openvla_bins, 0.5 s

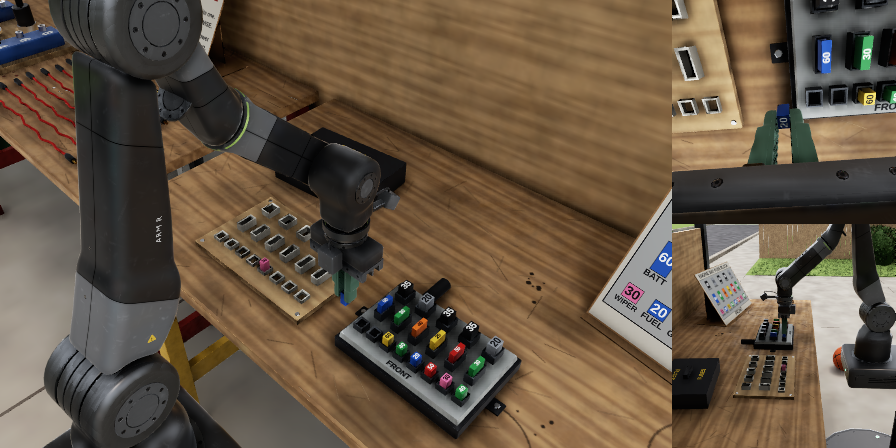R 15 108 957, 0 76 65, 71 45 -53, 11. Base. Camera 795, -1 -77 -64

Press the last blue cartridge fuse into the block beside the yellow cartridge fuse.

161 157 113 128 128 128 0 128 128 128
